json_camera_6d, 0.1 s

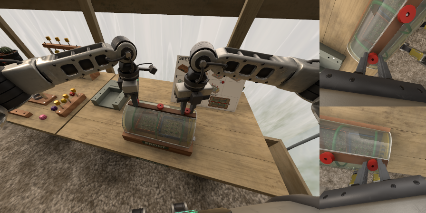R 109 15 427, 0 68 73, 99 -10 9, 25. L -104 -23 463, 0 68 74, 12 73 -67, 25. Base. Head -6 47. Camera 532, 0 -68 -73
{"right": {"position": [0.109, 0.015, 0.427], "rotation": [-0.139, -0.722, 0.677, 0.990, -0.102, 0.094], "gripper": 0.025}, "left": {"position": [-0.104, -0.023, 0.463], "rotation": [0.993, -0.087, 0.082, 0.120, 0.730, -0.672], "gripper": 0.025}, "base": [0.000, 0.000, 0.000], "head": [-0.104, 0.820]}

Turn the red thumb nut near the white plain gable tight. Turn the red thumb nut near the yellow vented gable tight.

{"right": {"position": [0.109, 0.017, 0.427], "rotation": [0.350, -0.683, 0.641, 0.937, 0.256, -0.239], "gripper": 0.020}, "left": {"position": [-0.104, -0.023, 0.463], "rotation": [0.930, 0.275, -0.245, -0.369, 0.683, -0.630], "gripper": 0.021}, "base": [0.000, 0.000, 0.000], "head": [-0.106, 0.820]}
